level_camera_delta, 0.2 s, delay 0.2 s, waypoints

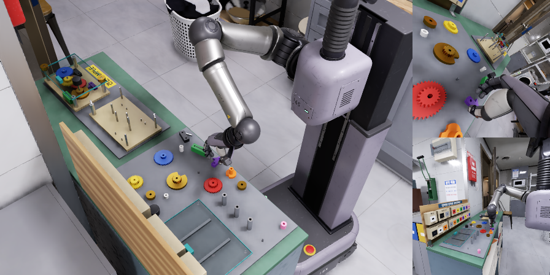R 24 1012 845, 0 100 0, -76 0 65, 24, tips 13 21 105, 20 58 105, 6 58 105, -9 34 55. Base. Camera 1054, 0 74 68, 100 0 0

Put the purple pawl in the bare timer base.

R499505500500500500501t500500499i500499500m500500500r500500499 B500500500
